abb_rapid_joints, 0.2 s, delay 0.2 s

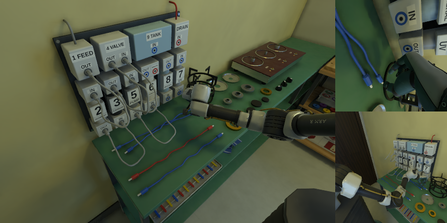R joints 13 40 70 -6 -64 23, 410 -665 850, -32 -46 -83, 82 -57 0, 12, tips 15 28 124, 15 66 126, 6 43 74, -10 40 66, -21 39 60. Torso joints 374. Base. Camera 388 119 1481, 15 -73 -67, -98 -21 1
MoveAbsJ [12.8,40.0,69.9,-6.3,-64.0,22.7], vmax, fine, tool0;
g_MoveTo 11.9;
Set_thumb [15.2,27.8,124.3];
Set_index [15.1,66.0,125.5];
Set_middle [6.2,43.3,74.4];
Set_ring [-9.7,40.3,65.8];
Set_little [-21.3,39.0,59.7];
Set_torso [374.1];
Set_base [0.0,0.0,0.0];

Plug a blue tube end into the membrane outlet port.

MoveAbsJ [14.2,39.0,69.1,-7.3,-64.2,22.1], vmax, fine, tool0;
g_MoveTo 12.4;
Set_thumb [15.3,27.6,124.3];
Set_index [14.9,65.9,125.5];
Set_middle [6.1,43.2,74.4];
Set_ring [-9.8,40.3,65.4];
Set_little [-20.7,38.9,59.1];
Set_base [-3.2,-2.2,-0.1];
